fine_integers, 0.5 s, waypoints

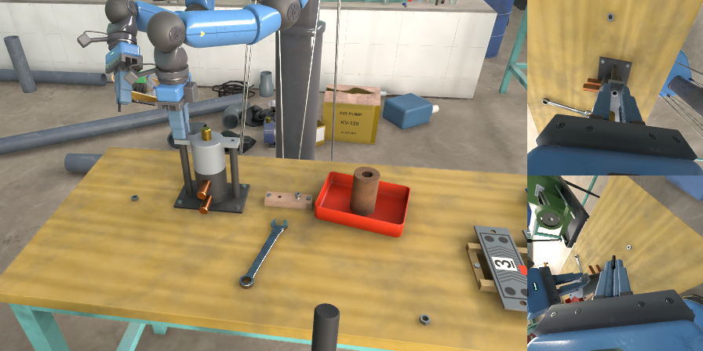R 609 -162 225, 58 34 -74, -18 -84 -52, 5. L 627 10 187, 0 0 -100, -96 -28 0, 20. Base. Camera 1307 555 662, -73 -36 -58, -43 90 -2
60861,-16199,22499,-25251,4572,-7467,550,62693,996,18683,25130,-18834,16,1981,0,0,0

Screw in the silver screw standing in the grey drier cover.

60856,-16196,22511,-25250,4572,-7467,0,62785,975,18746,29567,-10579,6,0,2,4,1
